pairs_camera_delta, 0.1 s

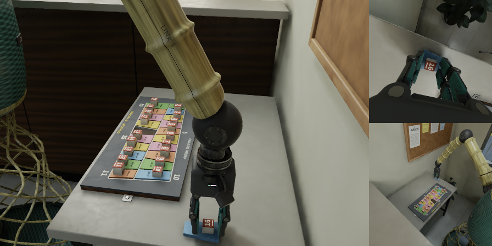R 51 203 667, -3 87 49, -100 -6 6, 40. Base. Camera 541, 1 -87 -49

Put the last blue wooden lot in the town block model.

position x=-1 y=+7 z=+4 rotation rx=+0.0 ry=+0.1 rz=-0.1
